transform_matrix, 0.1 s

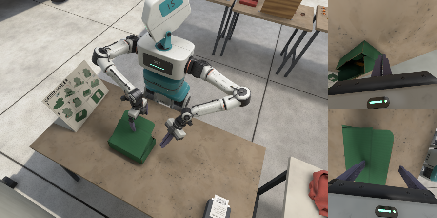R 422 35 169, -5 0 -100, -100 2 5, 128. L 478 228 125, 49 -27 -83, 49 87 1, 4. Base. Camera 981 451 1220, -55 -25 -80, -47 88 4
right matrix: -0.019 -0.998 -0.052 0.422 -1.000 0.019 0.001 0.035 0.000 0.052 -0.999 0.169; gripper: 0.128
left matrix: -0.719 0.488 0.494 0.478 0.407 0.873 -0.269 0.228 -0.563 0.008 -0.827 0.125; gripper: 0.004
base: 0.000 0.000 0.000

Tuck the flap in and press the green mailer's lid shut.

right matrix: -0.022 -0.998 -0.056 0.422 -1.000 0.021 0.001 0.035 0.000 0.056 -0.998 0.168
left matrix: -0.621 0.638 0.455 0.499 0.525 0.770 -0.364 0.238 -0.583 0.013 -0.813 0.127; gripper: 0.007
